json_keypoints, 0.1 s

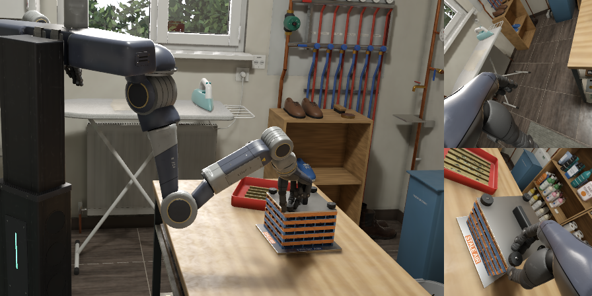R 370 -483 139, 0 0 -100, 99 -12 0, 28, tips 14 26 124, 24 68 125, 6 69 125, -10 40 64, -22 40 58. L 336 358 363, 0 0 -100, -100 0 0, 96, tips 15 12 123, 21 -106 124, 4 -106 125, -13 -107 122, -28 -104 102. Base. Camera -1060 -1127 746, 82 50 -28, 54 -84 6
{"right": {"points": [370.6, -482.8, 258.6, 346.8, -480.1, 138.6, 394.0, -485.8, 138.5], "thumb": [14.3, 25.5, 124.2], "index": [24.1, 67.6, 124.9], "middle": [6.5, 68.6, 124.9], "ring": [-10.2, 40.4, 64.2], "little": [-21.9, 39.6, 58.0]}, "left": {"points": [336.0, 358.2, 483.3, 277.7, 357.9, 363.4, 393.7, 358.0, 363.2], "thumb": [15.0, 12.0, 123.1], "index": [21.1, -105.7, 124.2], "middle": [4.0, -106.2, 125.3], "ring": [-12.5, -106.9, 121.5], "little": [-28.1, -104.4, 102.2]}, "base": [0.0, 0.0, 0.000]}

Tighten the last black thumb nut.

{"right": {"points": [370.7, -483.0, 258.2, 350.6, -480.6, 138.2, 390.2, -485.5, 138.1], "thumb": [15.2, 29.6, 124.1], "index": [24.0, 64.5, 124.9], "middle": [6.5, 64.7, 124.9], "ring": [-10.2, 40.4, 65.5], "little": [-20.9, 38.7, 59.2]}, "left": {"points": [336.0, 358.1, 483.4, 277.8, 357.7, 363.5, 393.8, 357.8, 363.2]}, "base": [0.2, 0.0, 0.000]}
